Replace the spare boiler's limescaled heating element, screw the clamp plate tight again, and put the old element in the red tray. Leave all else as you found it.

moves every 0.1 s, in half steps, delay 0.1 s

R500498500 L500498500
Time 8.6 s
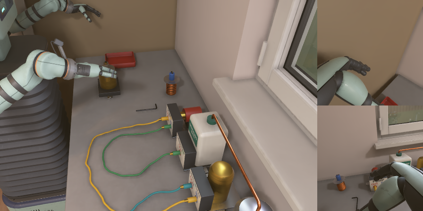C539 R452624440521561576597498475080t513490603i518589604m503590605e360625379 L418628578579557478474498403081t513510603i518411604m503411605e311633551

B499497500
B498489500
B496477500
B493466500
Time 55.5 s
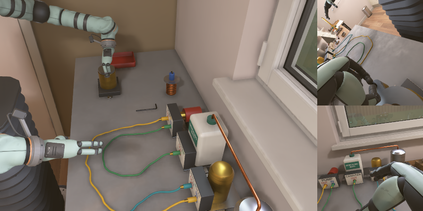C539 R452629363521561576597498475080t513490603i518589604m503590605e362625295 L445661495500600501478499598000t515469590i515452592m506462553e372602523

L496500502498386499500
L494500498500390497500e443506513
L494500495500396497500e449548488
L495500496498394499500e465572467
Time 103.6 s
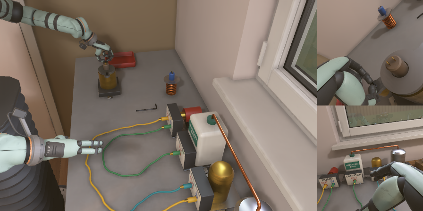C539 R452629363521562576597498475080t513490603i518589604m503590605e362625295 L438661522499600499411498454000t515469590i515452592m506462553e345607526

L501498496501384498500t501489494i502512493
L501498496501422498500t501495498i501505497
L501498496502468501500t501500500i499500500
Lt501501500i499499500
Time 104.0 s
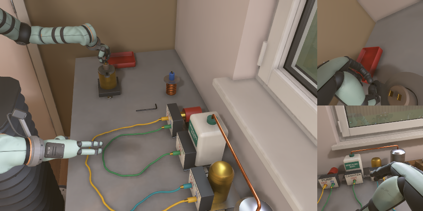C539 R452629362521561576597498475080t513490603i518589604m503590605e362625295 L437661521500600499468500405000t514469590i517452592m506462553e356623511

Lt500503500i499498500
Lt500503500i500497500
Lt500503500
Lt500501500
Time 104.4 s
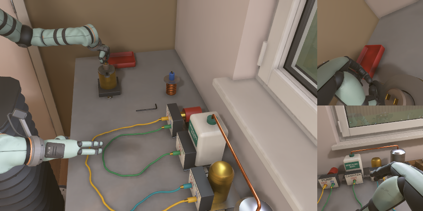C539 R452629363521561576597498475080t513490603i518589604m503590605e362625295 L438661521499600500471499404002t514471590i515450592m506462553e357624510

Lt500501500m500501504
Lm500500505
Lt500501501m500500505
Lm499500505
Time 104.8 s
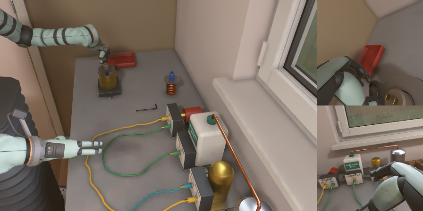C539 R452629363521561576597498475080t513490603i518589604m503590605e362625295 L438661521499600500471500404005t514473590i515448592m506462557e357624510

hold
L497496500501502498500m500501503
L499496502501536498500m500500501
L500496503498578499500m500500501
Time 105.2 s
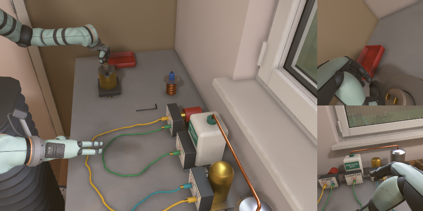C539 R453629362521561576597498475080t513490603i518589604m503590605e362625295 L438661521500600500467500406006t514474591i515448592m505463561e357624510

L499498502498602499500m500500501
L497498500498608499500
L497498500498608499500
L500496500497608500500
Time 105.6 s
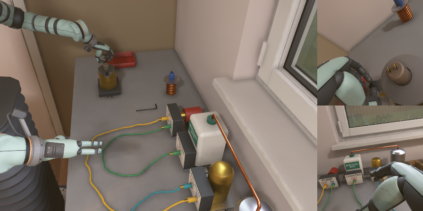C539 R452629363521561576597498475080t513490603i518589604m503590605e362625295 L438662521499600500412500453006t514474591i515448592m505463562e346610524

L500494500497604500500
L502494504498598499500
L504494505500598497500
L503492502498602499500
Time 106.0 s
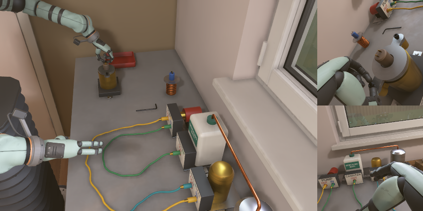C539 R452629363521561576597498475080t513490603i518589604m503590605e362625295 L438662522498600501404498527006t514474591i515448592m505463562e347594532

L502494497498606499500
L501496496498608499500
L499496494498606499500
L499496494499606502500
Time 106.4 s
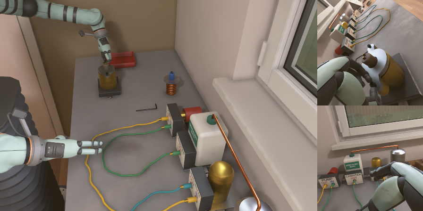C539 R452629363521562576597498475080t513490603i518589604m503590605e362625295 L439662522500600500452500588006t514474591i515448592m505463562e360598529

L500494497502606501500
L498494496502608501500
L498496496502608501500
L498496496503606502500
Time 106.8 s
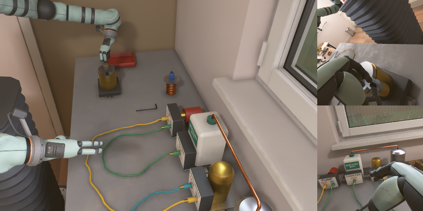C539 R453629363521562576597498475080t513490603i518589604m503590605e362625295 L439661521501600499530501595006t514474591i515448592m505463562e381598520

L497496498504606501500
L496496499504608501500i500501500
L496496499503580502500t500495500i500505500
L497496500503536502500
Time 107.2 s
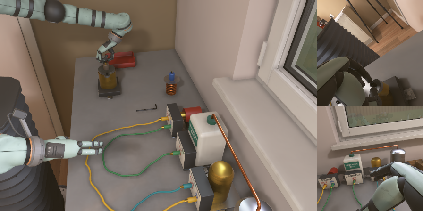C539 R453629362521561576597498475080t513490603i518589604m503590605e362625295 L439661520500600499589500546005t514473591i515448592m505463562e394597510

hold
Lt500497500i500500499
Lt501499498i501505497
Lt501493495i502510494m500500498
Lt502489492i503515491m500500497
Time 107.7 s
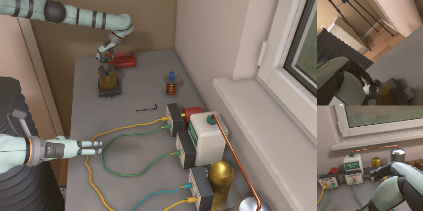C539 R452629363521561576597498475080t513490603i518589604m503590605e362625295 L439661521500600500592500539000t514469591i515450592m505463562e395597509

Lt502488493i503516491
Lm500500497
Li503516490
Lm500500497
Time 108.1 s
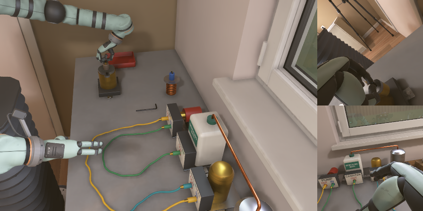C539 R452629362521561576597498475080t513490603i518589604m503590605e362625295 L439661520500600500592500539000t515468590i516451592m505463559e395597509

hold
hold
L499498502500468500500m500500498
L499498502500420500500
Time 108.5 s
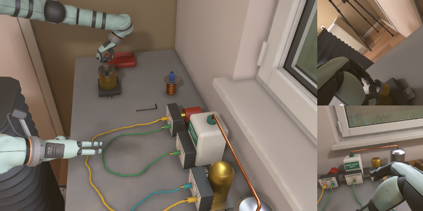C539 R452629362521561576597498475080t513490603i518589604m503590605e362625295 L439661520500600500592500539000t515468590i515452592m505463556e395597509

L499498504501392498500
L499498504500382500500m500499498
L498498503500380500500e412510562
L498500503500380500500
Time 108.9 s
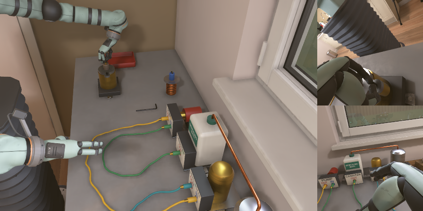C539 R453629362521561576597498475080t513490603i518589604m503590605e362625295 L439661521499600500544500590000t516469590i515452592m505463554e388597515

L495500504498380499500
L495498504500380497500
L496500502501380498500
L496500502500380497500
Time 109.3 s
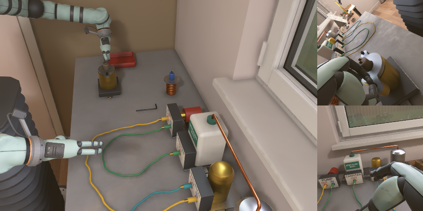C539 R452629363521561576597498475080t513490603i518589604m503590605e362625295 L439661521499600501457499590000t516469590i515452592m505462553e364599527

L496500502500388497500
L496500499500400497500
L495500494497408498500e464504501
L496500492497402498500e465562477
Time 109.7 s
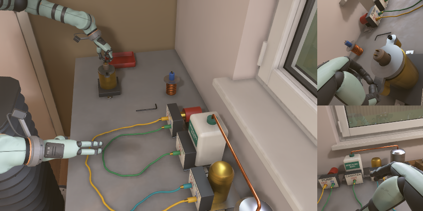C539 R452629362521561576597498475080t513490603i518589604m503590605e362625295 L438661522498600501407498537000t516469590i515452592m505462553e349593533

L496500495500390497500e478590459
L497500498502384497500
L498500496503380500500
L500500497503380500500
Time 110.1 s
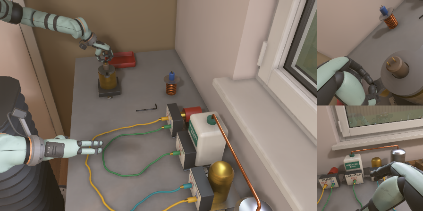C539 R452629363521562576597498475080t513490603i518589604m503590605e362625295 L438661522500600499412499453000t515469590i515452592m505462553e345608526

L500500497503386500500t501489494i502512492
L499498494503426500500t500496498i501505497
L501498496503472500500t500501500i499500500
L500500497502494501500i499499500
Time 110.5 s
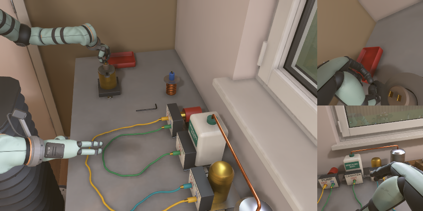C539 R452629362521561576597498475080t513490603i518589604m503590605e362625295 L438661521501600500469500405000t514469590i517452592m505462553e356624510

L498500499t501502500i499498500
Lt501503500i500497500
Lt500503500
Li500497499m500501502
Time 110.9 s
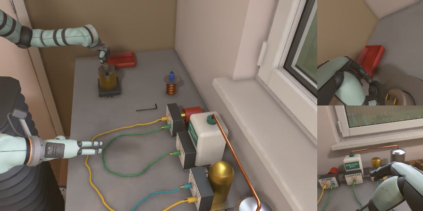C539 R452629363521561576597498475080t513490603i518589604m503590605e362625295 L438661521500600500471500404003t515471590i515450592m505462553e357625509

Lm500501505
Lt500500501
Lt500500501m500500505
Lm500500505
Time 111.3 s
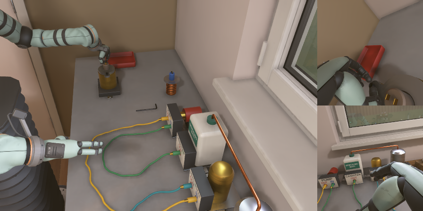C539 R452629363521561576597498475080t513490603i518589604m503590605e362625295 L438661521500600500471500404005t514473590i515447591m505463557e357625509

hold
Li500501500
Lm500500501
L497494500t500501500i499500500
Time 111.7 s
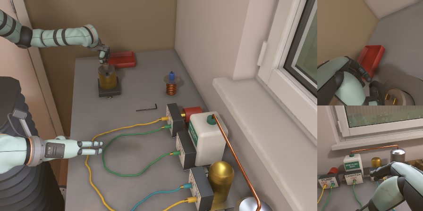C539 R453629363521561576597498475080t513490603i518589604m503590605e362625295 L438661521500600500471500404005t515473591i515447591m505463562e357625509

L497476500
L498454499i500499500
L500438497500506500500t500501500
L501434496500518500500e501486518
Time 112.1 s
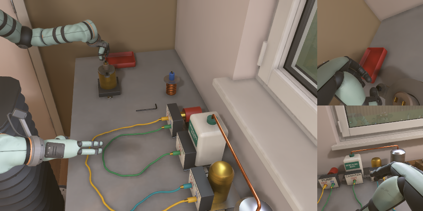C539 R452629363521561576597498475080t513490603i518589604m503590605e362625295 L438655521500600500470500404006t514474591i515447591m505463562e357625509

L500452493500544500500
L499478487500568500500
L501492486498582499500
L500496483498586499500
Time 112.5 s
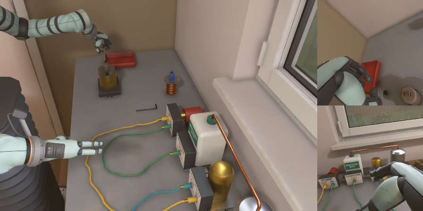C539 R453629362521561576597498475080t513490603i518589604m503590605e362625295 L438647519500600500437500423007t514474591i515447591m505463562e353619517

L500496483500588500500
L503498482500588500500
L503498482504586498500
L502496484510586493500
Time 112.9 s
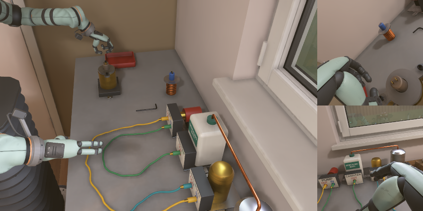C539 R452629363521561576597498475080t513490603i518589604m503590605e362625295 L439647515500600501403500477007t514474591i515447591m505463562e345608526

L500498483517584490500
L499498482522582487500e493480510
L499498482525582483500e495486506
L497498483526582485500e502486507
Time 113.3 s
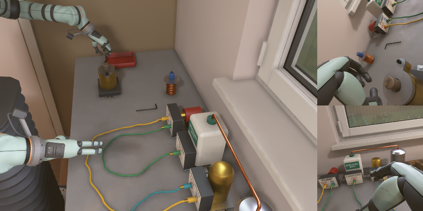C539 R452629363521561576597498475080t513490603i518589604m503590605e362625295 L440647512512598513409506540007t514474591i515447591m505463562e342601529

L497498483525578486500e508492503
L499498484523574485500
L499498487519560487500
L499498492513542492500
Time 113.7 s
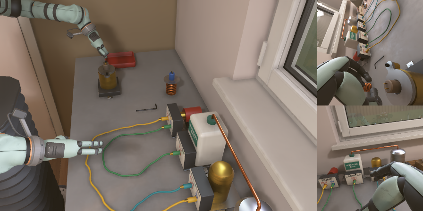C539 R452629363521561576597498475080t513490603i518589604m503590605e362625295 L440647508532593518445503584007t514474591i515447591m505463562e344599530

L498496496508522496500
hold
L498496499500502500500
hold
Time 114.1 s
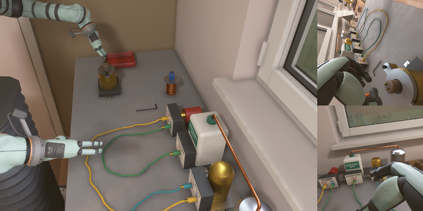C539 R452629363521561576597498475080t513490603i518589604m503590605e362625295 L441647508537591517458500591007t514474591i515447591m505463562e345600530

hold
L498498499
hold
L497498498
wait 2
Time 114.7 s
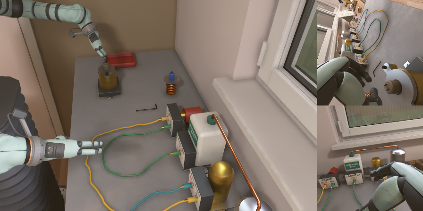C539 R452629363521561576597498475080t513490603i518589604m503590605e362625295 L441647508537591517458500591007t514474591i515447591m505463562e345600530

hold
Lt500501501i500499502
Lt500506506i499493508m499499508
Lt500515513i500480514m499494525
Lt499528512i501473511m499471539
Lt500529506i504476504m500454533
Lt499519500m501459516
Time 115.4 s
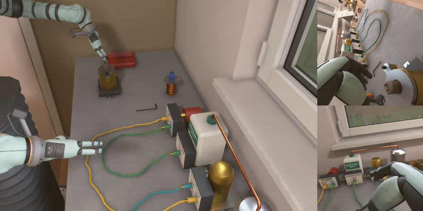C539 R452629363521561576597498475080t513490603i518589604m503590605e362625295 L441647508537591517458500591036t514490603i515426606m504457589e345600530

Lt499509499i504493499m501474503
Lt499504499m501487500
hold
hold
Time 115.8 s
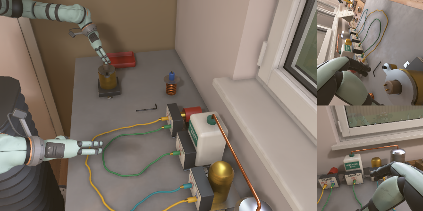C539 R452629363521561576597498475080t513490603i518589604m503590605e362625295 L441647508537591517458500591081t513510603i519413605m505413606e345600530

hold
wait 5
L498502499t500490501i500505500m500505499
L498508499t500485501i500511500m500510499
L498508499t500485501i500510500m500512500
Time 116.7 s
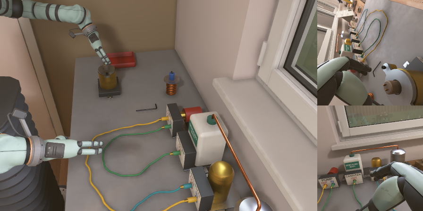C539 R452629363521561576597498475080t513490603i518589604m503590605e362625295 L441648508537591517458500591077t513505604i520416606m505414605e345600530

L498508499t500487500i501507499m500513500
L498508499t500494500i501507499m500512500
L497508500501500498500t500498500i500504500m500503500
L497508500t500493500m500501500
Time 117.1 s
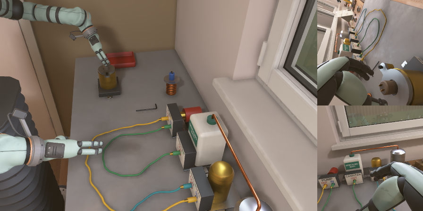C539 R452629363521561576597498475080t513490603i518589604m503590605e362625295 L441651508537591517458500591050t513491604i520428605m505429605e345602529

L498510499t500498500i500502500m500502500
L498514499t500498500i500504500m500505500
L498518499i500504500
L497520498t500495500i500501500m500501500
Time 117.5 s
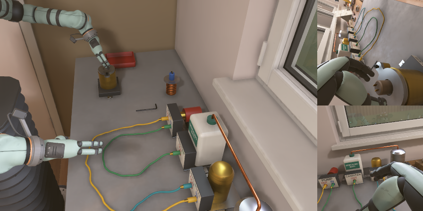C539 R452629363521561576597498475080t513490603i518589604m503590605e362625295 L441654508538591517458500591044t513488605i520431606m505432605e345603528

L497518498t500489498i500504499m500504499
L498510499t500501500i500501500m500501500
hold
hold
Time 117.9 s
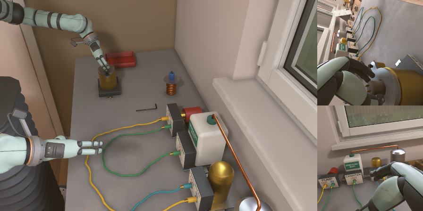C539 R452629363521561576597498475080t513490603i518589604m503590605e362625295 L440658507538591517458500591037t513484604i520434605m505434605e345606527

Lt500498500i500503500m500502500
Lt500495500i500505500m500505500
Li500505500
Lt500496500i500505500m500505500
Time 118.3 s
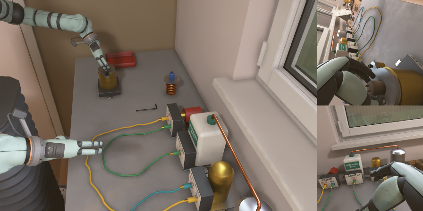C539 R452629363521561576597498475080t513490603i518589604m503590605e362625295 L440658507538591517458500591035t513484604i520437605m505437605e345606527

Lt500496500i500505500m500505500
Lt500496500i500506500m500505500
Lt500496500i500506500m500505500
Lt499496500i500506500m500505500
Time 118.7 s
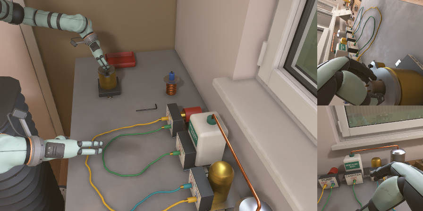C539 R452629363521561576597498475080t513490603i518589604m503590605e362625295 L440658507538591517458500591024t513480605i520443606m505443605e345606527

Lt499501500i500502500m500505500
Lt500496499i500503499m500501499
Lt501489497i499505498m500503498
Lt502482495i499508497m500505497
Lm500506497
Li499509498m500507498
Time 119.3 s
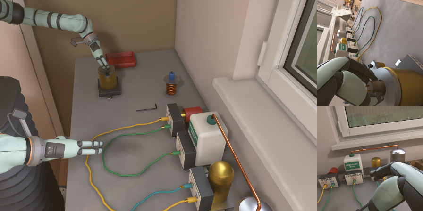C539 R452629363521561576597498475080t513490603i518589604m503590605e362625295 L441658508538591517458500591020t513478604i520446605m505446605e345606527

hold
hold
Lm499507497
hold
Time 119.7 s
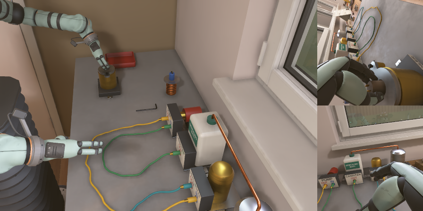C539 R452629363521561576597498475080t513490603i518589604m503590605e362625295 L441658507538591517458500591020t513478604i521446606m506446605e345606527

hold
L497496500
hold
hold
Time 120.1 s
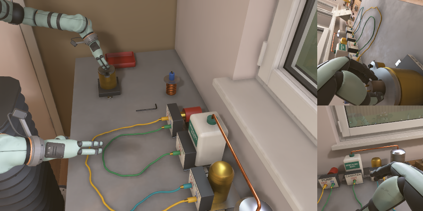C539 R453629363521561576597498475080t513490603i518589604m503590605e362625295 L440658508538591517458500591020t513478604i521446606m505446605e345606527

L498494499
L498490499
L498486499
L498484499
L498482499
L498484499
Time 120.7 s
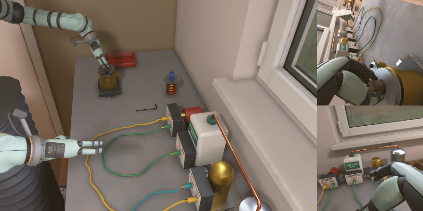C539 R453629363521562576597498475080t513490603i518589604m503590605e362625295 L441656508537591517458500591020t514478604i521446606m505446605e345605527

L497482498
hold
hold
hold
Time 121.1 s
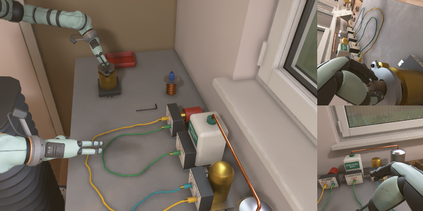C539 R452629363521562576597498475080t513490603i518589604m503590605e362625295 L440654508538591517458500591019t514478604i521446606m505446605e345604528

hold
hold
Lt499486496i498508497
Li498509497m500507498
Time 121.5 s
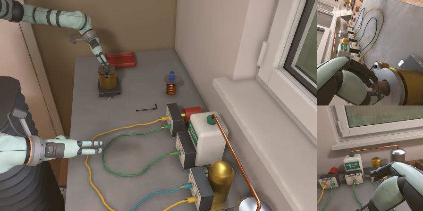C539 R452629363521561576597498475080t513490603i518589604m503590605e362625295 L440654508538591517458500591015t515475604i521447606m505447605e345604528

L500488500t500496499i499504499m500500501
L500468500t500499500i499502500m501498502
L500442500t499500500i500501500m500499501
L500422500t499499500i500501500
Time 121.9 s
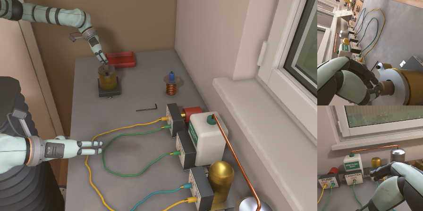C539 R452629363521561576597498475080t513490603i518589604m503590605e362625295 L440651508538591517458500591004t514468602i519452604m505451604e345602529

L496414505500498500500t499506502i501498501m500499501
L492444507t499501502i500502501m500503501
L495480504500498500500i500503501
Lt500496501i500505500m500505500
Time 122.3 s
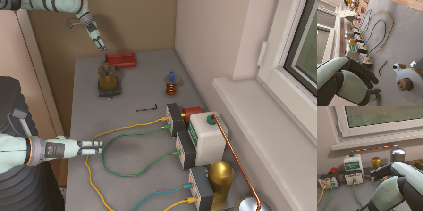C539 R452629363521561576597498475080t513490603i518589604m503590605e362625295 L440636509537591518457500590008t513472604i520451605m505451605e344592533

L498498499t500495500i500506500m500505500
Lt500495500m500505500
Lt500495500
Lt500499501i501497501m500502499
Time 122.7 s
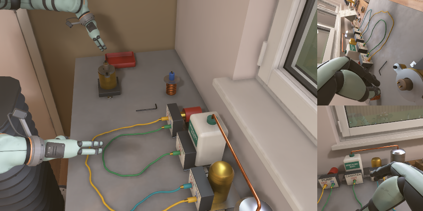C539 R453629363521561576597498475080t513490603i518589604m503590605e362625295 L440636509537591518457500590000t513467605i520457606m505457605e344592533

Lt499511502i502485503m499507491
Lt499527502i498469502m499511475
Lt500535499i495464499m501506464
Lt501533496i494473497m501499471
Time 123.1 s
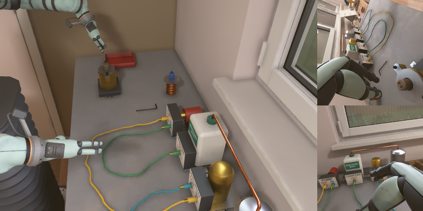C539 R452629363521561576597498475080t513490603i518589604m503590605e362625295 L440636509537591518457500590010t512477607i521443609m504466594e344592533

Lt501522496i496482496
Li496490496
Lm500498497
hold
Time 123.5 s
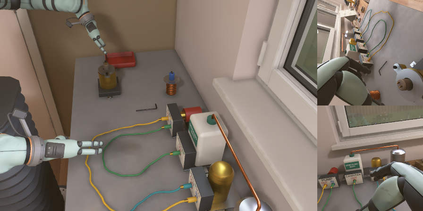C539 R452629363521561576597498475080t513490603i518589604m503590605e362625295 L440636509537591518457500590057t513509604i515415606m505465565e344592533

Lt500499500i499501500m500499498
L499500494502512504500t500494501i500506498
L503506490503528510500t500491499i500510490
L506514482503544517500t500488494i500509489
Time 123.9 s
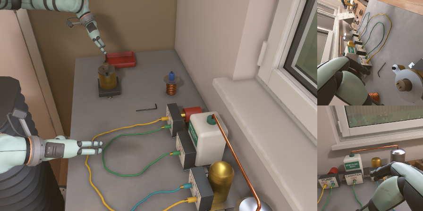C539 R452629363521561576597498475080t513490603i518589604m503590605e362625295 L440637508536592516463498593052t513507604i513421606m505464562e345592533

L507518478503556520500t500487488i500509488
L511520475503562522500t500489488i501510493
L509520474505564524500t500489492i501510497
L509520474505564524500t501490496i501509499
